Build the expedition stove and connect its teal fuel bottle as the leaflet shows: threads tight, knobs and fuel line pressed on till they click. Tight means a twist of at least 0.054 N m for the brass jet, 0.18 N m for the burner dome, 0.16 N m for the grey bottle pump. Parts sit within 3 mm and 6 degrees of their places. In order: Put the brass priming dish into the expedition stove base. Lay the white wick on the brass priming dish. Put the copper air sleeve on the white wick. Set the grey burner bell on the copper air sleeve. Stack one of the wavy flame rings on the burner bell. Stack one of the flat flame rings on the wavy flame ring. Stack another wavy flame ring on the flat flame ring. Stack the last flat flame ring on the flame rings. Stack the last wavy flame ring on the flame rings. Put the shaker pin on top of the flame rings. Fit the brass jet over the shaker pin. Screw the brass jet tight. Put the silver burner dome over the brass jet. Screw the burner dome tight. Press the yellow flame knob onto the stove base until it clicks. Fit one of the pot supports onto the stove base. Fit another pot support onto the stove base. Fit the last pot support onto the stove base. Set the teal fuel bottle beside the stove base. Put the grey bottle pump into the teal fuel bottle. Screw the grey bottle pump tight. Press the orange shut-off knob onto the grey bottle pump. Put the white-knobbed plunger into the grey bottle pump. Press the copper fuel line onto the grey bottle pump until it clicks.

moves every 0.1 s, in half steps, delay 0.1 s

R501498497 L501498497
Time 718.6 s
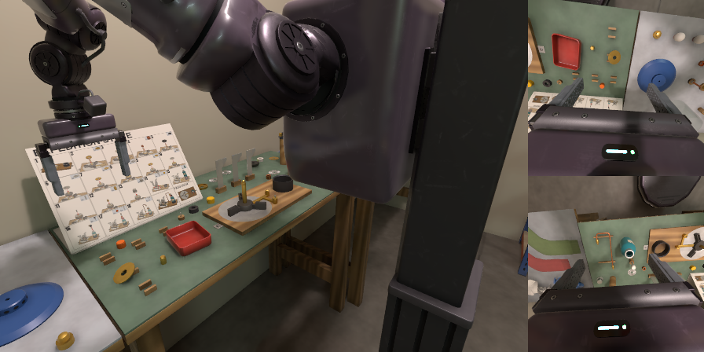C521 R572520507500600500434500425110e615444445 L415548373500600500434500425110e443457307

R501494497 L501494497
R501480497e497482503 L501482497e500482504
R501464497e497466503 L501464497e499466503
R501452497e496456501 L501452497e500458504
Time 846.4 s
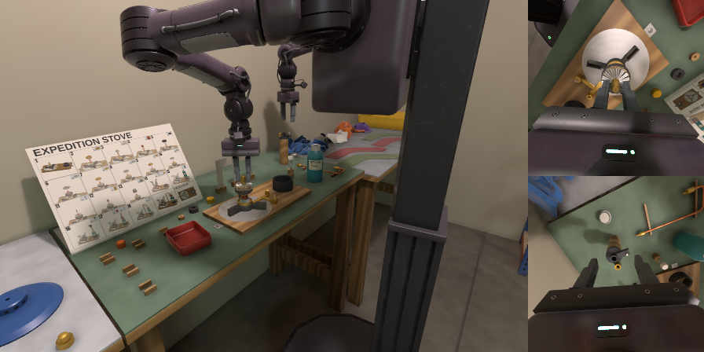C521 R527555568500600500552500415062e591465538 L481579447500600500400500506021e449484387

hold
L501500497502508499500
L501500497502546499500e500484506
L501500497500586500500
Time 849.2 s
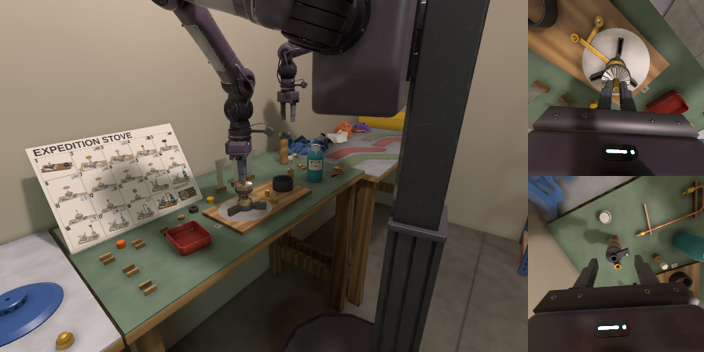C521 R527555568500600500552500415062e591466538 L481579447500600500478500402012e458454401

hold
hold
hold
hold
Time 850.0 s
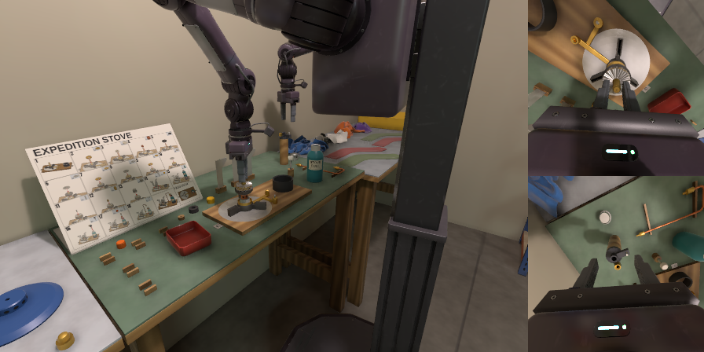C521 R527555568500600500552500415062e591466538 L481579447500600500494500400021e457455401

L501500497502394499500
L499500498500394500500
L501498497500394500500e489528487
L501498497500392500500
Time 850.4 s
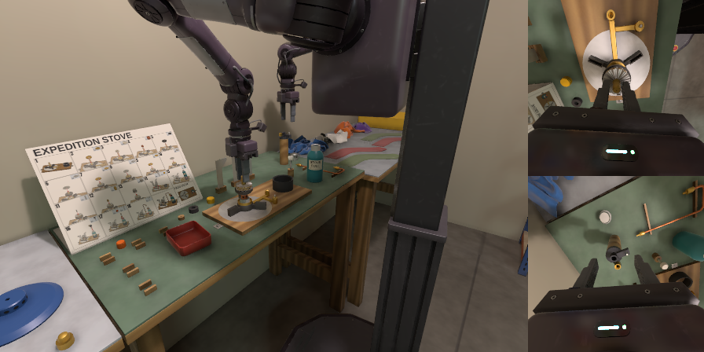C521 R526555568500600500552500415062e591466538 L481579447500600500569500428021e453463396

L501500497500394500500
L501500497500394500500
L500500496500394500500e495526493
L500500496500394500500
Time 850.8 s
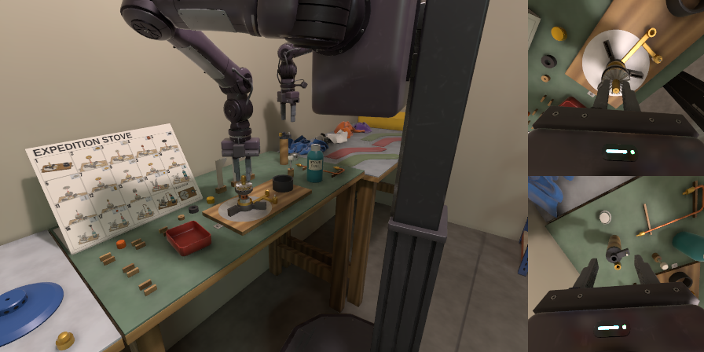C521 R527555568500600500552500415062e591466537 L481579447500600500600500502021e451469392

L501498497501394502500
L501498497501392502500
L501500497500392500500
L501500497500394500500
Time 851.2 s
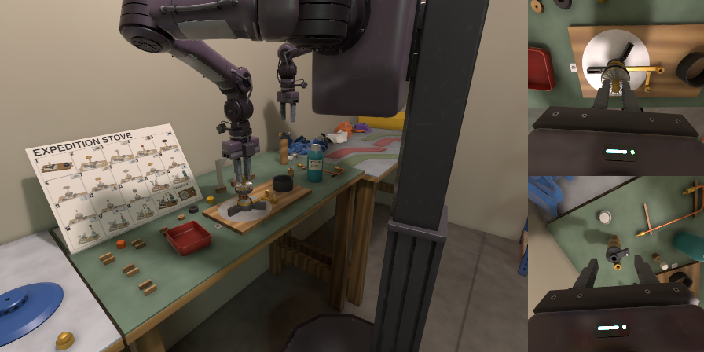C521 R527555568500600500552500415062e591466538 L481579447500600500566500575021e449475390

L499498498500394500500e498520494
Re494498500 L499498498500394500500
L501498497500394500500
L501500497500392500500e502516499
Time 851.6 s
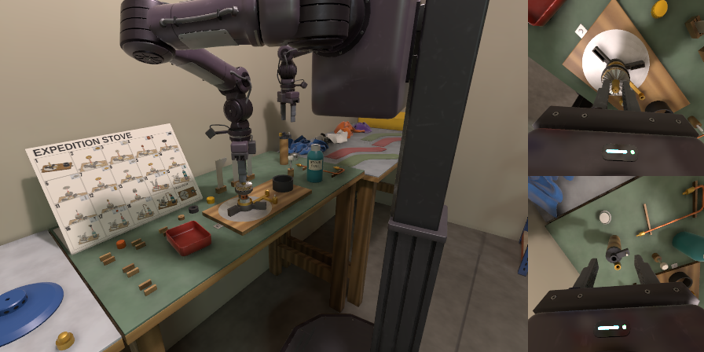C521 R527555568500600500552500415062e591467537 L481579447500600500490500600021e449480388

L502502495500392500500e501504502
L502498499500394500500
L501498497500394500500e502502506
L501498497500394500500e501498504
